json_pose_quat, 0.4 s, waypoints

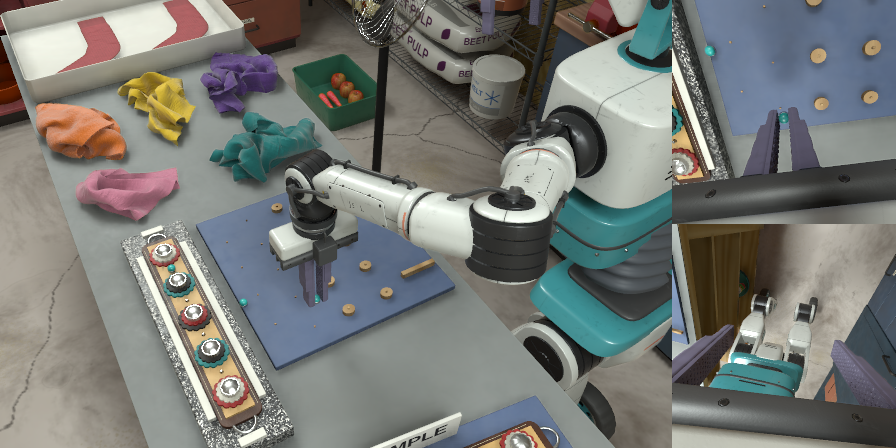R 425 -86 280, -29 12 -95, -2 -99 -12, 128. L 175 562 88, 0 0 -100, -8 -100 0, 13. Base. Camera -399 908 923, 59 -40 -71, -56 -83 0
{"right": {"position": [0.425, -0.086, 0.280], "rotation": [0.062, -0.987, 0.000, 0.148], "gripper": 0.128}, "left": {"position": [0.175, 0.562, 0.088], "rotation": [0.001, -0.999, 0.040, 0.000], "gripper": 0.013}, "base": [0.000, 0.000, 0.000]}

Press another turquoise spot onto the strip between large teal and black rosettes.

{"right": {"position": [0.425, -0.085, 0.280]}, "left": {"position": [0.271, 0.672, 0.107], "rotation": [0.000, -0.999, 0.040, 0.001], "gripper": 0.000}}
